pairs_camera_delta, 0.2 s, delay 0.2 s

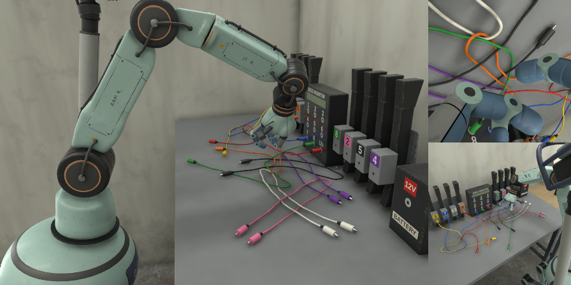R 170 19 1000, -8 71 70, -32 -69 65, 35, tips 0 28 103, 21 12 133, -21 12 133. Base. Camera 447, -6 -94 -33

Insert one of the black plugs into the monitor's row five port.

position x=-18 y=-7 z=+37 rotation rx=-4.2 ry=-26.6 rz=-10.5 grip=-1 thumb thumb_x=+0 thumb_y=+0 thumb_z=+0 index index_x=+0 index_y=+0 index_z=+0 middle middle_x=-1 middle_y=+1 middle_z=+0 | base forward=+0 left=+0 turn_left=+0.0
